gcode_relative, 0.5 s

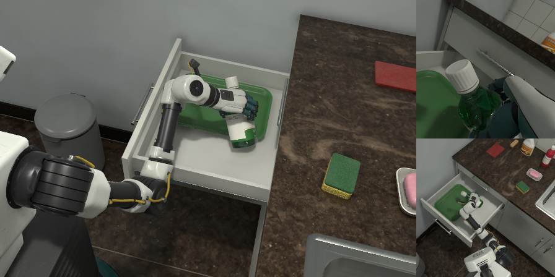R 609 -462 754, 26 -23 -94, 30 -90 31, 71, tips 15 5 124, 21 92 125, 4 90 125, -13 87 122, -28 87 109. Camera -295 -517 1710, 63 10 -77, 23 -97 7

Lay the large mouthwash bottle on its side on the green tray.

G91 G1 X34.8 Y10.1 Z-12.6 A-1.1 B14.4 C13.5 S56.2
